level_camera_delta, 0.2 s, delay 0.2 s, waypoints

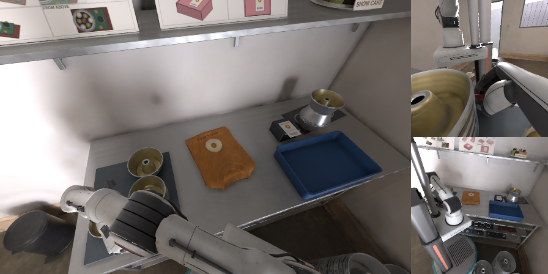R -212 749 137, 64 76 14, 40 -18 -90, 7, tips 21 51 176, 33 79 177, 9 79 179, -14 61 79, -31 59 72. Base. Head 26 50. Camera 1645, 0 77 64, 100 0 0

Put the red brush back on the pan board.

R500502500500500500502t500498500i500501500m500501500r499500500l501499501 B500500500 E498499
